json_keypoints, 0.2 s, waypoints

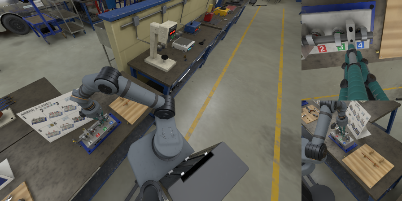R 466 274 146, 0 0 -100, 86 -51 0, 12. Base. Camera 3 131 856, 49 -30 -81, -52 -85 0
{"arm": {"points": [465.8, 273.9, 266.0, 452.5, 281.9, 146.0, 479.9, 265.5, 146.1]}, "base": [0.0, 0.0, 0.000]}

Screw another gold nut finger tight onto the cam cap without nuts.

{"arm": {"points": [465.8, 272.6, 266.0, 458.0, 285.1, 146.1, 472.5, 261.1, 146.0]}}
